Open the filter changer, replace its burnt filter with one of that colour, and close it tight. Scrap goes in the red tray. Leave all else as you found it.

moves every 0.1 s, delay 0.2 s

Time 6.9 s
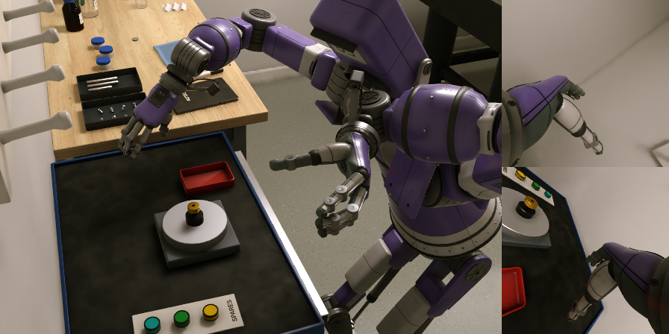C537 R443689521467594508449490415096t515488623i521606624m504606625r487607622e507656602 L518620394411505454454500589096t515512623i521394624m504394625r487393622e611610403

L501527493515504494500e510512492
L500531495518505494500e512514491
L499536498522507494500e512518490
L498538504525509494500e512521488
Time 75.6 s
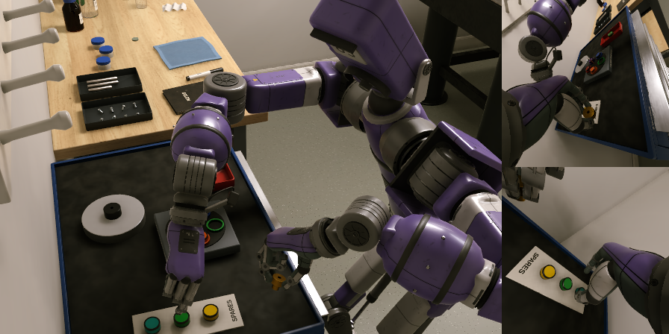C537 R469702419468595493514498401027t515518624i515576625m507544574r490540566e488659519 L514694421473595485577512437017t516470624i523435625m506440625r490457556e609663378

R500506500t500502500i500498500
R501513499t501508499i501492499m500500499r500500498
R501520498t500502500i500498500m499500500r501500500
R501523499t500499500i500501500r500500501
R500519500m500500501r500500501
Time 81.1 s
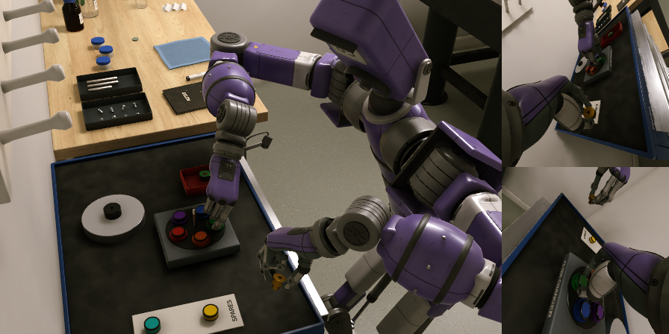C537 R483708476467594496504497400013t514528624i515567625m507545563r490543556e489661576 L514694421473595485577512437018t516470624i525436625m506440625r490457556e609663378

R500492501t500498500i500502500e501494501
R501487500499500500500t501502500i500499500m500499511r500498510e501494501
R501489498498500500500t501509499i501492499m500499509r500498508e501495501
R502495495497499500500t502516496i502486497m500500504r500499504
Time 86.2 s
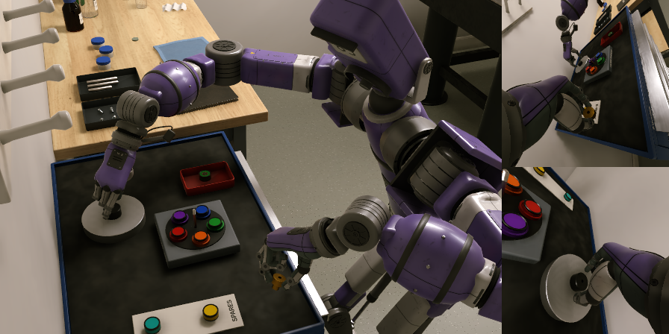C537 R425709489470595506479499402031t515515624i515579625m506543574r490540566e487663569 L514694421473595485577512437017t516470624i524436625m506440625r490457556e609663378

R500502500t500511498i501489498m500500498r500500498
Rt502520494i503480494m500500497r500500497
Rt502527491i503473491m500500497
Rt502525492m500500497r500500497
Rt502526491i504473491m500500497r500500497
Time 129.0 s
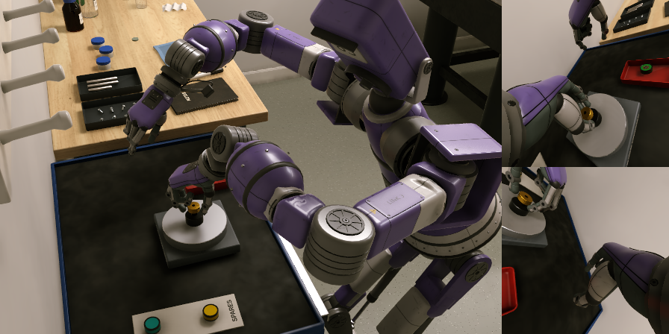C537 R440690520467594509449490415035t516512624i515581625m506543574r490540566e505657600 L472698476500600500596500471028t515475624i524432625m506431625r490460566e534653402

L499499500499444500500t500498500i500501500m500501500e474485543
Re499498500 L500500500499443500500t500495500i500504500m500504500e475485548
L500500501499444499500e481480551
L501501501500453499500t500500499i500505500m500504500e488477545
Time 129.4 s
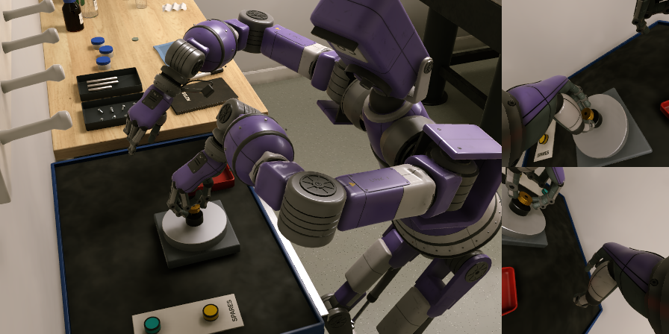C537 R440690520467594509449490415035t516512624i515581625m506543574r490540566e505656600 L472698476500600501586500550027t515474624i524432625m506432625r490460566e525648416

L500499500499466500500t500501500i500504500m500504500e496476534
L500498499499489500500t500497500i500501500m500501500
L500499500500512500500t501489498i499503499m500503499r500499498e505491495
L501500500500533499500t502483496i499505498m500506497r500500497
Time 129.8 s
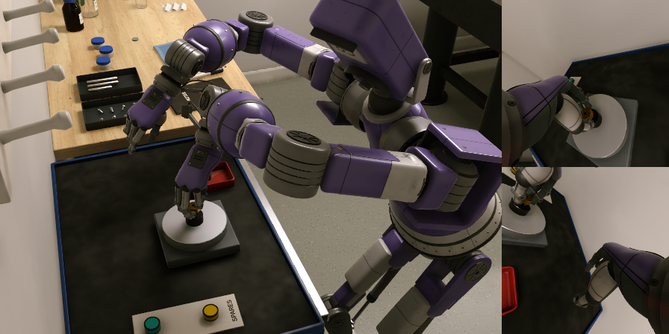C537 R440690520467594509449490415035t516512624i515581625m506543574r490540566e505657600 L472698476499600500543501590022t515474624i524437626m506436625r490460566e520639434

L500500499500547499500t501482495i499507498m500507497r500500497
L500500499500556500500i499508498m500508497r500500497
L500500499501558500500r500500497
L500500499500557500500r500500497
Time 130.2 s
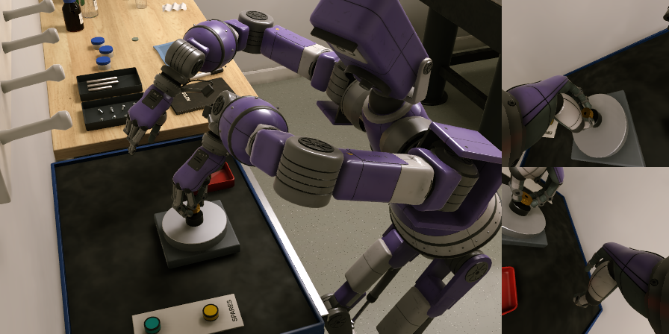C537 R440690520467594508449490415035t516512624i515581625m506543574r490540566e505657600 L472698476500600500583500556019t516471624i524438625m506436625r490460563e524637425

L500500499500557500500r500499497e523518461
L500500499501554500500
L499500499501550500500t499483494r500499497
L499500499501547501500
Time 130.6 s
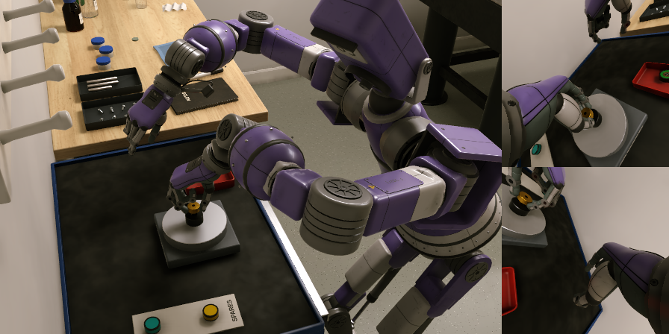C537 R440690520467594508449490415035t516512624i515581625m506543574r490540566e505657600 L472698476501600499597499477018t516470624i524437625m506436625r490459559e533643407

L499500499501546501500
L498500500500546500500t498483495r500499499e489535504
L498500500500550500500e480540515
L499500500501553499500t498486496i499507498m500506498
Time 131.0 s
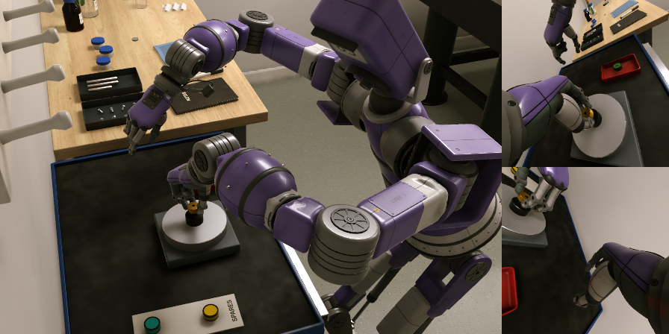C537 R440690520467594509449490415035t516512624i515581625m506543574r490540566e505657600 L472698476500600499561500421018t516470624i524437625m506437625r490458557e536652401

L499500500501546499500t499494498i499503499m500502499
L499500500501534500500t500501500i500499500m500499500r500501500
L499500500500519500500t500501500
L500500500500508500500t500501500i500498500m500498500
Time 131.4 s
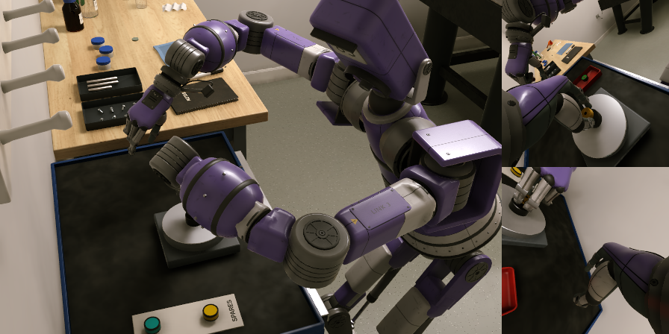C537 R440690520467594509449490415035t516512624i515581625m506543574r490540566e505657600 L472698476500600500498500400019t517471624i524437626m506437625r490458556e527664409

Lt500502500i500498500m500497500
L500501500t499503500i500497500m500497500
hold
Lt499501500i500497500m500499500r500501504
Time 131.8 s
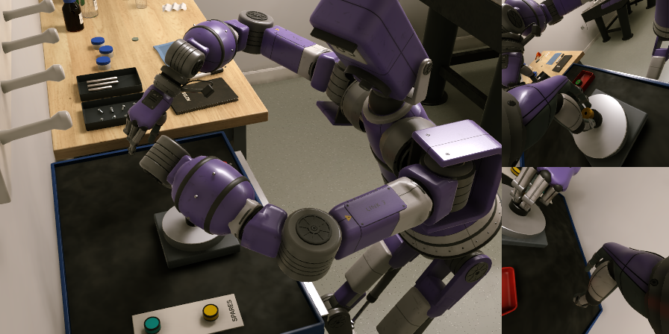C537 R440690520467594509449490415035t516512624i515581625m506543574r490540566e505657600 L472698476500600500486500401025t517473624i524434626m506434625r490458556e525665413

L500500500500497500500m500499500r500501505
L500500500500489500500i500499500r500500507
L500500500500479500500t499500500r500500506e510496485
L500500500500468500500
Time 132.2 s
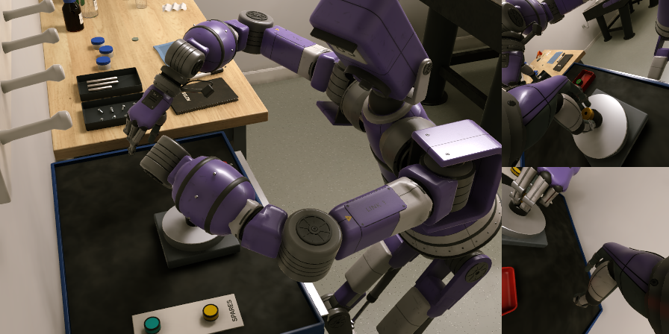C537 R440690520467594509449490415035t516512624i515581625m506543574r490540566e505657600 L472698476500600500489500401029t516475625i524431626m506432625r490459560e525665413

L500499500500461500500
L500499500500457500500r500500501
L500500500501455500500e516481484
L500500500501456500500
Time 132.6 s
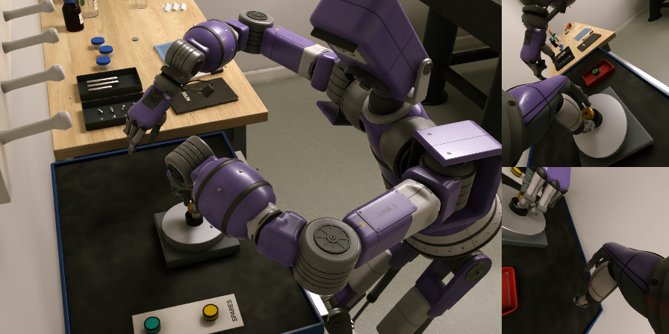C537 R440690520467594509449490415035t516512624i515581625m506543574r490540566e505657600 L472698476500600499538499407029t515475625i524431626m506432625r490459565e531663405

L500499500501460500500t500495500i500506500m500504500
L500499501501469500500t500494500
L500500501500482500500i499506500m500505500
L500500500500498500500t500498499i499502499m501500500
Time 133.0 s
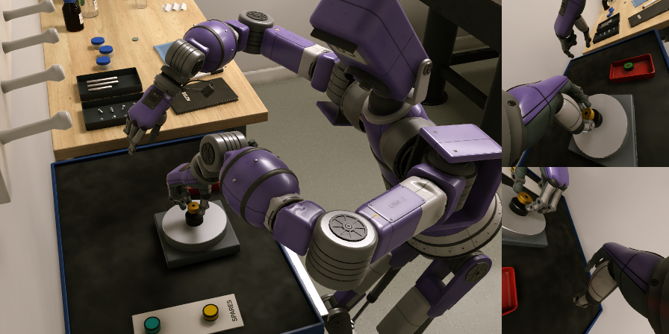C537 R440690520467594509449490415035t516512624i515581625m506543574r490540566e505657600 L472698476500600500583500445025t515473625i524434626m506434625r490459566e535655401

L500500500500513500500t501488496i499505498m500503498r500500499
L500500500500525500500t503478492i499510496m500508496r500500497e501506498
L499500500500532500500t503472490i498514496m499512495
L499499500500534500500t502475491i498513496m499511496r500500497
